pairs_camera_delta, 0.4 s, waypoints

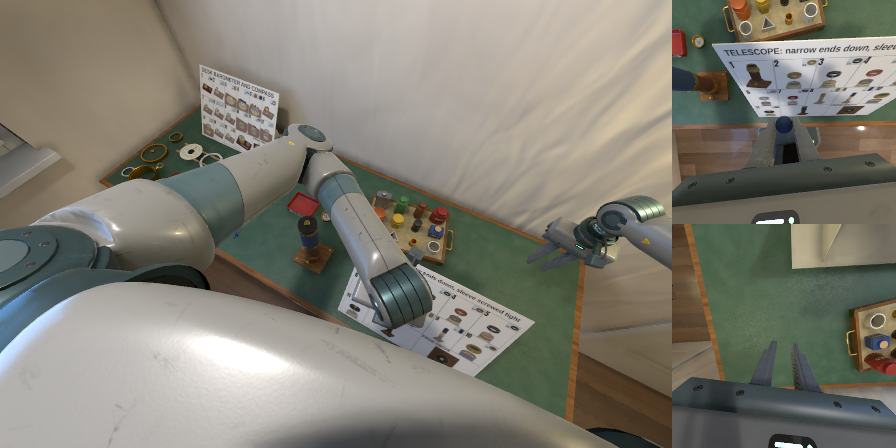R 579 112 722, 0 50 87, -75 -57 33, 26. L 106 192 594, 6 35 93, 92 34 -19, 31. Base. Camera 862, 0 -49 -87

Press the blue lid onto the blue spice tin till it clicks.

R: position x=+0 y=+0 z=+0 | L: position x=+127 y=-27 z=-46 rotation rx=-0.4 ry=+0.8 rz=+1.7 grip=-10 | base forward=+0 left=+0 turn_left=+0.0
